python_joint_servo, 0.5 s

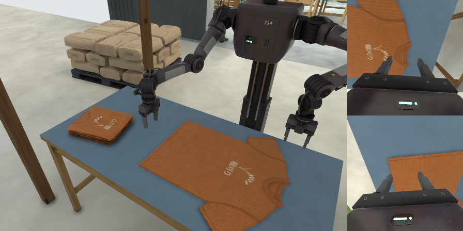R joints 43 9 14 49 -47 -94 -60, 627 -322 232, 0 0 -100, -100 0 0, 70. L joints 82 69 -104 110 -71 -9 130, 399 320 247, 0 0 -100, 0 100 0, 70. Torso joints 945. Base. Camera 1375 351 962, -67 -48 -57, -57 82 -1
right.servo_j([0.754, 0.164, 0.246, 0.849, -0.820, -1.639, -1.041])
right.gripper.move(0.070)
left.servo_j([1.439, 1.204, -1.810, 1.918, -1.244, -0.164, 2.263])
left.gripper.move(0.070)
torso.move(0.945)
base.move(0.000, 0.000, 0.000)

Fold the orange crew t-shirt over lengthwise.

right.servo_j([0.753, 0.163, 0.247, 0.851, -0.820, -1.640, -1.040])
left.servo_j([1.445, 1.154, -1.808, 1.843, -1.246, -0.139, 2.111])
